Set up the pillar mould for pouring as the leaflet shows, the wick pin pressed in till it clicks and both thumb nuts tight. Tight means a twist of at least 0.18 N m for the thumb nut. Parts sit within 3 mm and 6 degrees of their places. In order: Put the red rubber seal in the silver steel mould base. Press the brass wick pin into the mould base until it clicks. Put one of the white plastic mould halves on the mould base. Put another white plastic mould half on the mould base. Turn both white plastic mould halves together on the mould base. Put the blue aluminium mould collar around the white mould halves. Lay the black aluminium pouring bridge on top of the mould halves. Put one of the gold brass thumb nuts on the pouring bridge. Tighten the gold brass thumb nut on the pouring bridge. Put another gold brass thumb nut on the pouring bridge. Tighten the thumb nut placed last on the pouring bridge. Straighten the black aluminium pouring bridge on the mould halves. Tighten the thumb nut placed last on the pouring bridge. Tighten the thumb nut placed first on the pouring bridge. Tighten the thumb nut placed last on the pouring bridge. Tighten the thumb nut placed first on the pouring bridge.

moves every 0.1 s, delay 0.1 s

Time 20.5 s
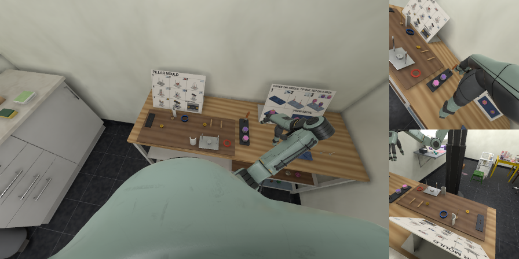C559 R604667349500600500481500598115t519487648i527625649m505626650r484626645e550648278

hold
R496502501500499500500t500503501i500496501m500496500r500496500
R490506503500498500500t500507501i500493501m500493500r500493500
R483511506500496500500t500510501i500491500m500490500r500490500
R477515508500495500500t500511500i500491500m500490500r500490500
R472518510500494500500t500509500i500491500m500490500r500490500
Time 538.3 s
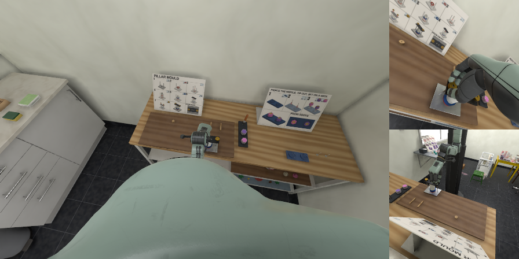C559 R516709365502600504534495594017t519538648i531573650m508576649r487552568e502666247

R500501500500517500500t505516495i498491497m499492497
R500501500500517500500t505518495i498490497
R500501500500517500500t506520493i498488496m500490496
R501501500500517500500t506523492i497487495m500489495
R501501500499516500500t506524491i497486495m500488495
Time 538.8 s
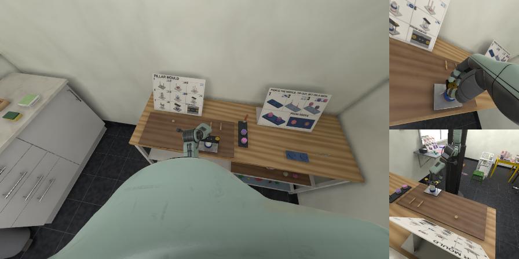C559 R516709365503600504562495578018t519538648i531573650m508576649r487552568e502666251

R500501501499513500500
R500501500500510499500t506524492
hold
R500501500499502500500
hold
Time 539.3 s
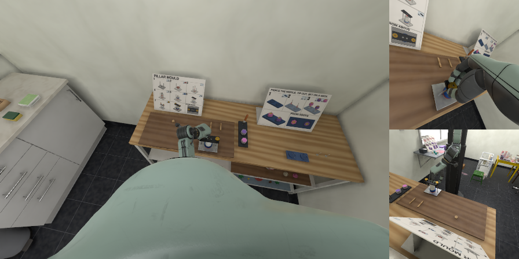C559 R516709365505600503577494563017t519538648i531573650m508576649r487552568e501666255

hold
R501501500500503500500
R501500500500508500500
R500500500500512500500
R500501500500515500500
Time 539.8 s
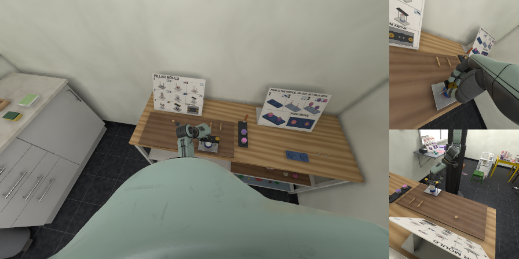C559 R516709365504600503581495558018t520537648i531573650m508575649r487552568e501665257

R500501500500517500500
R500501501500517500500
R500501501499516500500
R501501501499516500500
R501501501500517500500
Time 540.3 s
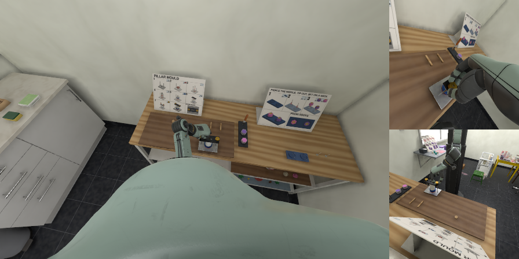C559 R516709365505600502595495532017t519538648i531573650m508576649r487552568e499664266

R501501500500517500500
R501501500500517500500
R501501501499517500500
R501501501499517500500
R501501500500516500500t508525491m499489496
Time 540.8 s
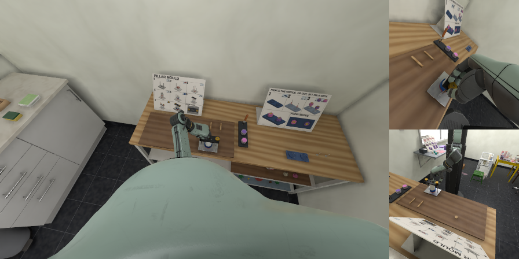C559 R516709365505600500600495500017t519537648i531572650m508576649r487552568e497662276

R501501500500513500500
R501501500500510500500
hold
R501501500499502500500
hold
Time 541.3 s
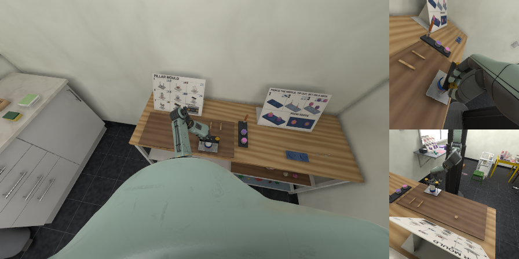C559 R516709365505600500598495480017t518537648i531572650m508576649r487552568e496660283

hold
Rt507519494i498490497m500491497
Rt502506499i499497499m500497499
Rt500499500i500501500m500501500
hold
Rt501500500i500501500m500501500
Rt501500500i500501500m500501500
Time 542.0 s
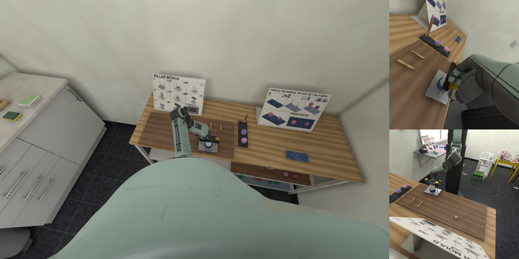C559 R516709365505600499598495479021t518535648i531574650m508577650r487552568e496659284

Rt501498500i500503500m500503500
Rt501495500i500509500m500505500r500499503
Rt501494500r500499506
Rt501496500i499505500r500499506
Rt500499500r500499506
Rr500498505
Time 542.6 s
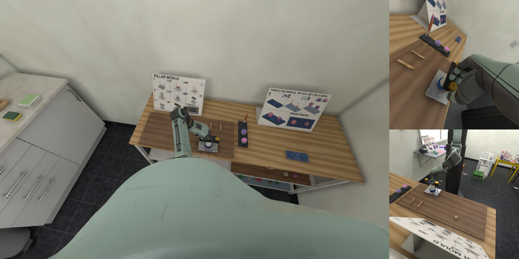C559 R516710365505600499598495479035t519529648i531583650m508582650r487551573e496659283

Rt500501501r500498505
hold
hold
R499500500500496501500
R499500500500491501500
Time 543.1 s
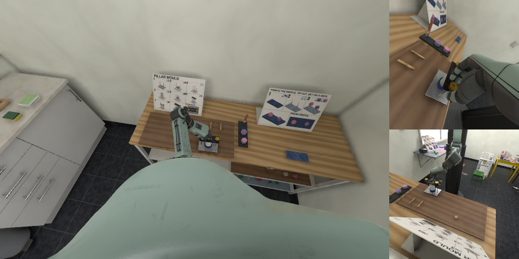C559 R516710365505600499598495479034t519530649i530583650m508582650r487548579e496659283

R500499499500486500500
R500499499500483500500
R500499499500481500500
R500499499501481500500
R500499499501481500500
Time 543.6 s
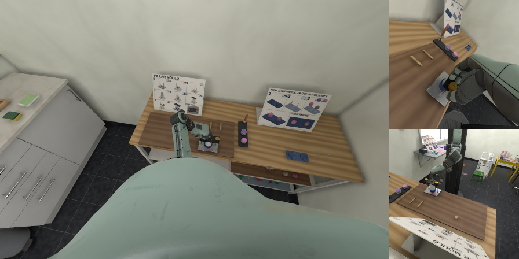C559 R516709365505600499600496506034t519530649i530583650m508582650r487548579e497662275

R500500499500481500500
R500500499500481500500
R500500499501481500500
R500500499501482500500
R500500499500482500500
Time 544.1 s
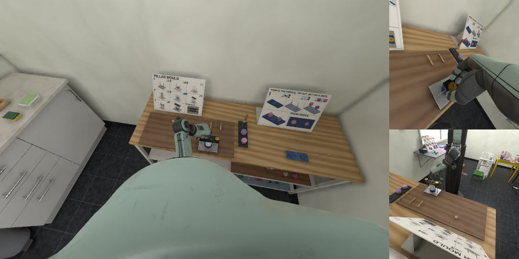C559 R516709365504600501591495542034t519530649i530583650m508582650r487548579e499665263

R500500499500481500500
R500500499501481500500
R500500499501481500500
R500500500500481500500
R500500499500482500500
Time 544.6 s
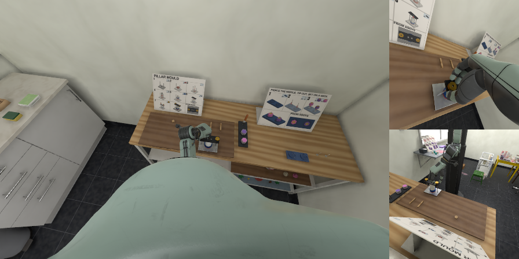C559 R516709365504600503570495572034t519530649i530583650m508582650r487548579e501666253

R500500500501482500500
R500501499500481500500
R501500499500481500500
R501499500501481501500
R501500500500481501500
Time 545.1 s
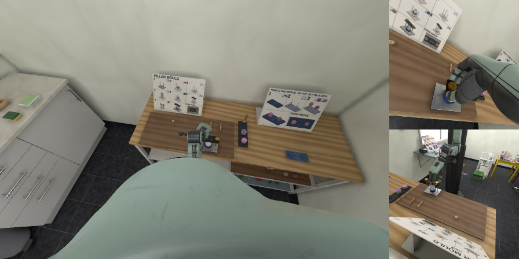C559 R516709365503600504539496592034t519530649i530583650m508582650r487548579e502666248

R501500499500481500500
R501500499500482500500
R501501499500482500500
R500500500500481500500
R500500500500481500500
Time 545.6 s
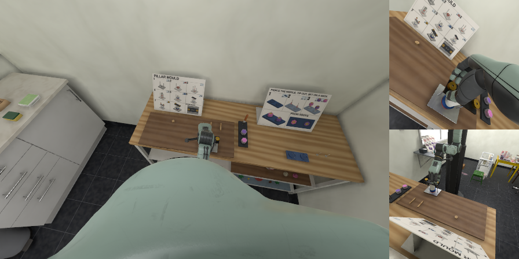C559 R516709365501600505504495600034t519530649i530583650m508582650r487548579e502666248

R501500500500481500500
R501500500499481501500
R501500500499481501500
R501499500500481500500
R501500500500481500500
